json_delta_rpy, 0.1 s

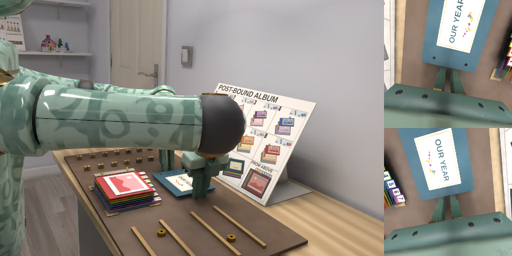R 560 -106 24, 1 18 -98, 100 -3 1, 13. L 565 78 24, 0 -17 -98, -100 3 0, 13. Camera 111 -741 401, 53 81 -25, 84 -54 5

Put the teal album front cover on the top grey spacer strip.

{"right": {"position": {"x": 0.0, "y": 0.8, "z": -0.1}}, "left": {"position": {"x": -0.2, "y": -1.0, "z": 0.3}}}
